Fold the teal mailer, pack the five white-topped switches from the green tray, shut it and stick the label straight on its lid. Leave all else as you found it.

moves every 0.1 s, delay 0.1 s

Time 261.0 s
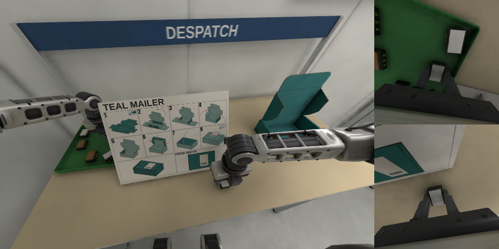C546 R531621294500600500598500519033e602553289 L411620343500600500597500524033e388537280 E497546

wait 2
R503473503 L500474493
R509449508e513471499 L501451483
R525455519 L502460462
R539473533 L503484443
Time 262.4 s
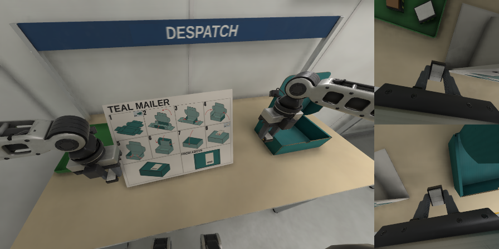C546 R582597332500600500598500519033e620535271 L442606291499600500597501523033e378531267 E497546

R563501513 L563501474
R563502512 L563501475500501499500
R564502511e502497496 L563502478e565514552
R561504513e498498504 L565501482500501499500e570512545
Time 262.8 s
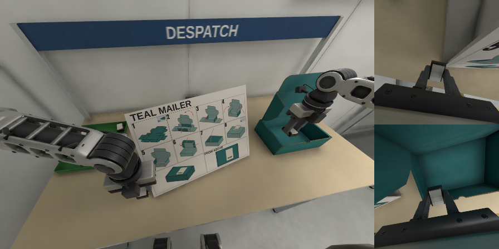C546 R610597338500600500598500519033e622535267 L470607281499600500598501521033e401536292 E497546

R547516521 L566501491e571512534
R530530530 L566501502e569510523
R513538533 L564501514
R501540529 L563500522499501499500
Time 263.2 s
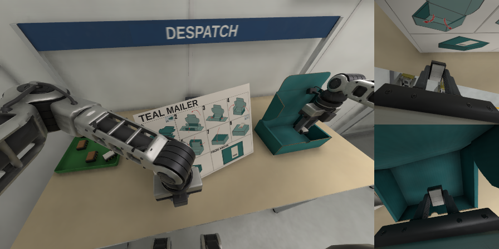C546 R625608349499600500598501519033e615539279 L499608281499600500598501520033e432541303 E497546

R497536518 L562500526
R498528507 L560503527
R499516501 L553515524
R498506500500500500512 L541526519e538512491
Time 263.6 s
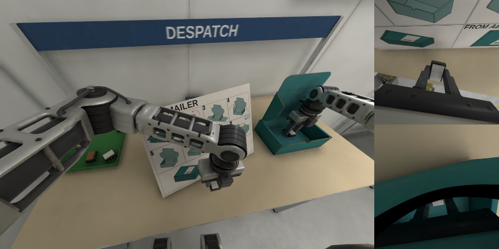C546 R625620354500600500598500519033e608546286 L525610291499600499598501520033e455545303 E497546

R498500501 L522530512
L506527506
R499500500 L499517503
L499506502501501500512
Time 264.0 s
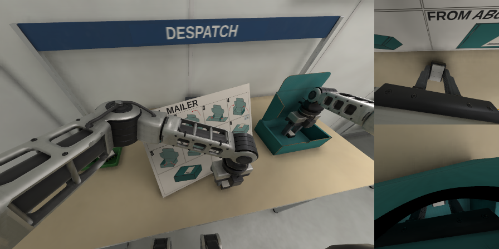C546 R624621354500600500598500519045e608546286 L531621294500600499598500520033e461550300 E497546

hold
L500500501500500500500
hold
hold
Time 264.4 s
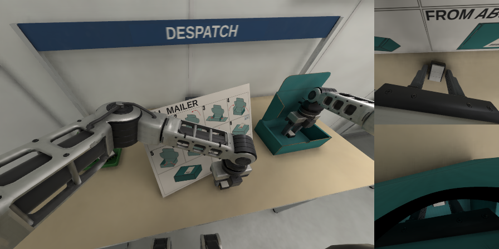C546 R624621354500600500598500519045e608546286 L531621294500600500598500519045e461550300 E497546

hold
R501477493 L499472501
R501455485 L497445503500501499500
R502450473 L492437508500508496500e481467510
R498458465 L487439514500516492500e467468510
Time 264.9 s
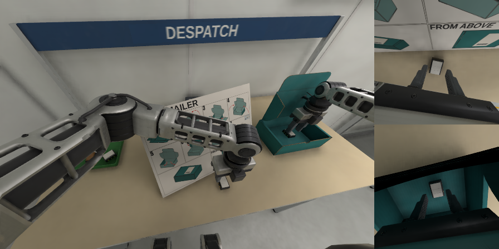C546 R625608349500600500598500519045e617539276 L530606295502600500599498517045e456540303 E497546

R483471461 L484440519501520489500
R467483461499500501503 L482441520501522489500
R459490462 L481442521501522489500
R456494463 L482442521500522488500
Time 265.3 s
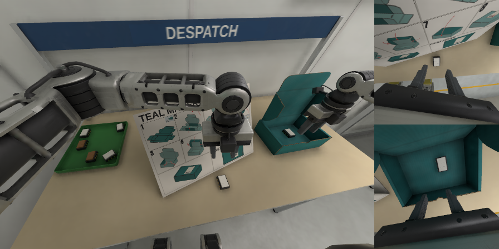C546 R615597332500600500598500519048e625534259 L523579304518598498597482486045e440530305 E497546

R455496463500500500500 L482442521500523488500
R459497465 L481443522501522489500
R474498478 L481445525501522489500
L480449529501523488500
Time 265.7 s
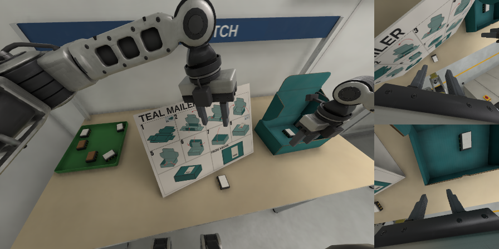C546 R597595317501600501598499519048e627532251 L515554313534594491582466455045e429525304 E497546

L478465539501523488500
L477484548501523488505
L480509550500523488500e508508501
L484527546501521489500
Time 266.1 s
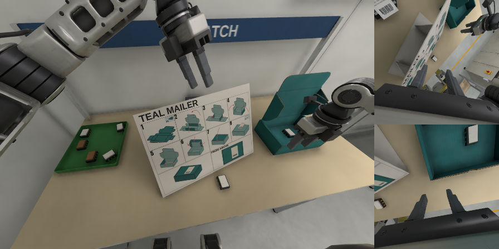C546 R597595317500600500598500519048e627532251 L505541331546586477553453430050e430526304 E497546

L491524529501513494500
L498511509
L500503500501500500500
hold
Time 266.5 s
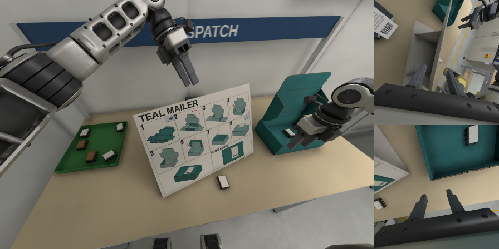C546 R597595317500600500598500519048e627532251 L502548341548582470537450422050e433528304 E497546

hold
hold
hold
hold
L508512495
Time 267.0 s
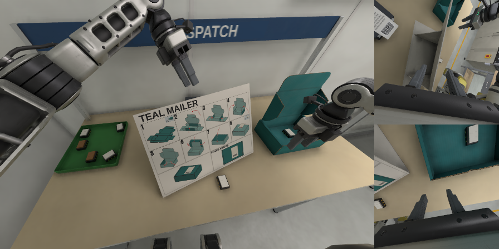C546 R597595317500600500598500519048e627532251 L501548341549582471538450422050e433528304 E497546

L515524489
L516526489
L514522491
L512519493
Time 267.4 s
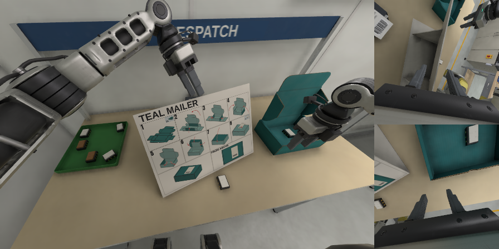C546 R597595317500600500598500519048e627532251 L507558337549582471538450422050e433535304 E497546

L509516495
L505509497
hold
hold
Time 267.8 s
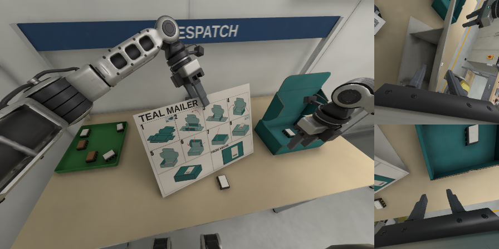C546 R597595317500600500598500519048e627532251 L511563335549582471538450422050e433538304 E497546

L499499501500500500460
L499499501500500500460
L500500500500500500465
hold
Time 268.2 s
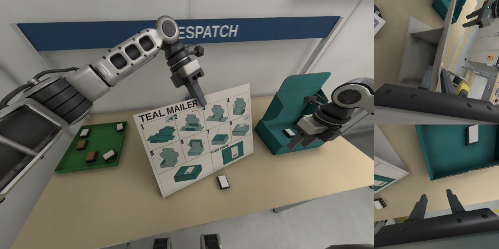C546 R597595317500600500598500519048e627532251 L510563335549582471537450422002e433538304 E497546

hold
hold
L500495500
L498490500500501500500
L488490500500504500500
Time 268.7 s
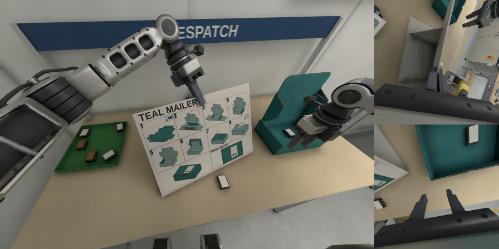C546 R597595317500600500598500519048e627532251 L510561336548583471537450422002e434537304 E497546

L475495500499507500500
L469498501499508499500
L470499500499508499500e484498497
L470499500500508500500
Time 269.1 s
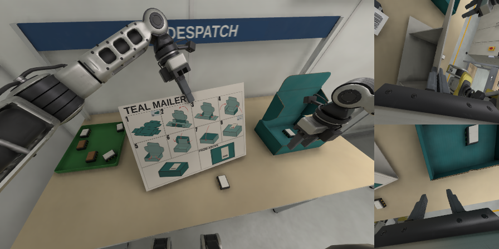C546 R597595317500600500598500519048e627532251 L498560336545582465528450418002e428536303 E497546

L470499500500509500500
L470499500500509500500e487495497
L472500500499507500500e486491497
L483503500499504500500e491494498
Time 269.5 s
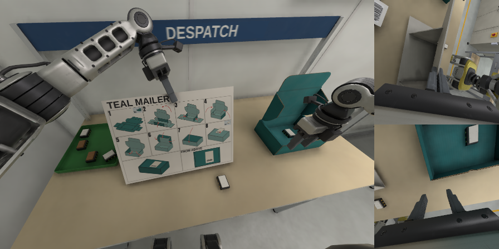C546 R597595317500600500598500519048e627532251 L485560336539583460517450415002e422534302 E497546

L495507500
L500506500
L500504500
L500502500
